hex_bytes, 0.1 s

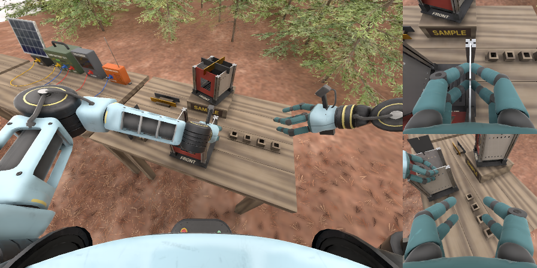R 283 339 316, -54 64 55, 71 0 70, 46, tips 19 -31 131, 19 31 131, -19 31 131, -19 -30 131. L 38 434 344, 24 71 66, 94 1 -34, 0, tips 18 6 130, 19 -5 130, -19 -5 130, -19 7 130. Base. Camera 595, 0 80 60, 100 0 0

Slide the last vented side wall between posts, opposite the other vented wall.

80080080080080080095E800800800800800800800800800800800800800800800800800800FFF800800800800800800800800800800800800800800800
